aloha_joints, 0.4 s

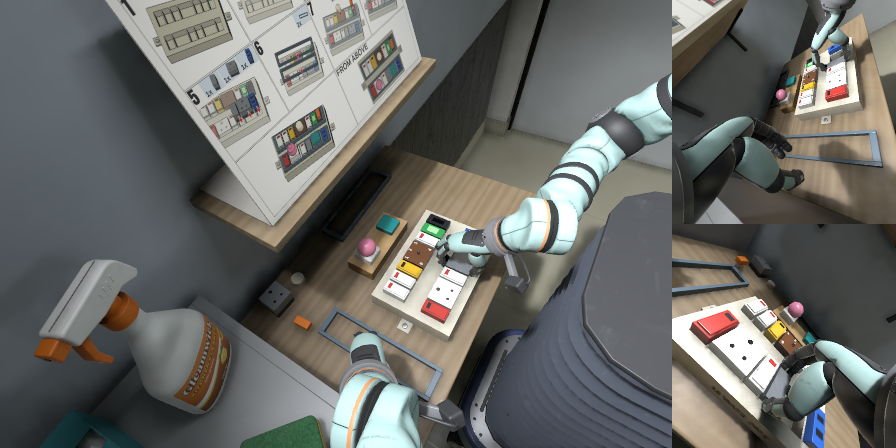R joints 34 13 -69 106 34 -117 116, 345 32 47, 0 -1 -100, 100 1 0, 38, tips 12 14 104, 19 64 105, 4 65 104. L joints 54 91 -86 123 68 -21 19, 371 295 122, 0 0 -100, -71 70 0, 27, tips 13 -20 104, 18 -59 106, 3 -60 106. Torso joints 291. Base. Camera 269 409 671, 43 -44 -79, -82 -56 -14
[0.951, 1.597, -1.499, 2.145, 1.188, -0.359, 0.323, 0.34, 0.013, -0.020, 0.104, 0.018, -0.059, 0.106, 0.003, -0.060, 0.106, 0.594, 0.222, -1.202, 1.848, 0.595, -2.035, 2.028, 0.47, 0.012, 0.014, 0.104, 0.019, 0.064, 0.105, 0.004, 0.065, 0.104, 0.291, 0.000, 0.000, 0.000]

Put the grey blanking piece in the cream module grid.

[0.954, 1.598, -1.500, 2.144, 1.194, -0.359, 0.319, 0.34, 0.013, -0.020, 0.104, 0.017, -0.060, 0.106, 0.003, -0.060, 0.106, 0.594, 0.227, -1.209, 1.841, 0.591, -2.018, 2.023, 0.29, 0.017, 0.057, 0.086, 0.017, 0.036, 0.096, 0.004, 0.050, 0.101, 0.290, 0.000, 0.000, 0.000]
